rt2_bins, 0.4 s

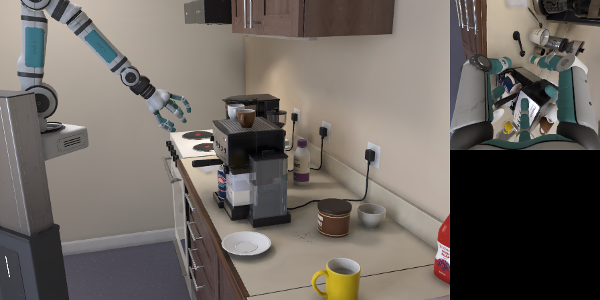R 441 -318 1209, 53 -45 -72, -7 -87 50, 83, tips 0 -50 147, 47 -15 146, 29 40 146, -29 40 146, -47 -15 146. Camera -913 -1355 1575, 82 50 -28, 52 -86 -3

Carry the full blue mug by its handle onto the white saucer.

0 101 102 93 129 117 118 120 128 128 128 128 128 128 128 128 128 128 128 128 128 128 128
